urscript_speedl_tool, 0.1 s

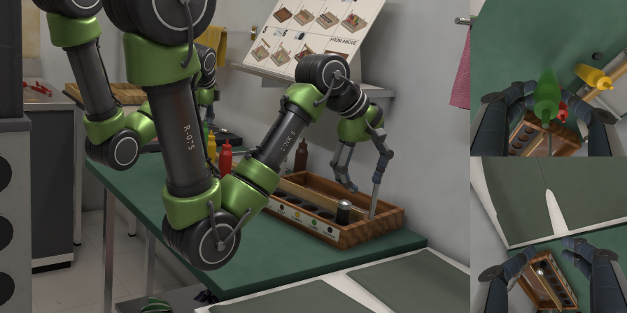R 280 306 950, 23 97 8, -92 24 -30, 39, tips 0 -28 145, 12 27 146, -12 27 146. L -59 375 1472, 0 100 0, 35 0 94, 32, tips 0 24 145, 12 -26 146, -12 -24 146. Base. Camera 532, 3 28 96, 100 -10 0

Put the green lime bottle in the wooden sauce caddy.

speedl(in_tool([0.000, 0.000, 0.000, 0.00, 0.00, 0.00]), a=5) # right
rq_move(176) # right
set_thumb([0.000, 0.000, 0.000]) # right
set_index([0.000, 0.000, 0.000]) # right
set_middle([0.000, 0.000, 0.000]) # right
speedl(in_tool([-0.196, -0.103, -0.005, 0.01, 0.01, 0.32]), a=5) # left
rq_move(221) # left
set_thumb([0.000, 0.000, 0.000]) # left
set_index([0.000, 0.000, 0.000]) # left
set_middle([0.000, 0.000, 0.000]) # left
set_base([0.000, 0.000, 0.00])
